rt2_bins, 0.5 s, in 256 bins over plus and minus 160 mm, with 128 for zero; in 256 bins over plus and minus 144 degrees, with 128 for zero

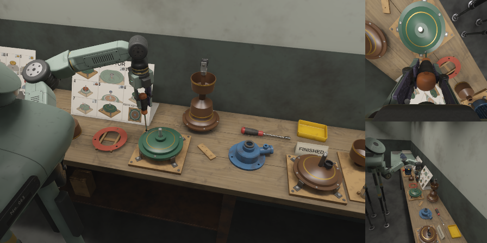R 663 -168 229, 0 0 -100, -77 64 0, 31. Base. Camera -224 -529 934, 74 16 -65, 22 -98 1

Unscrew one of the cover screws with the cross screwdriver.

0 129 127 128 128 128 71 210 128 128 128
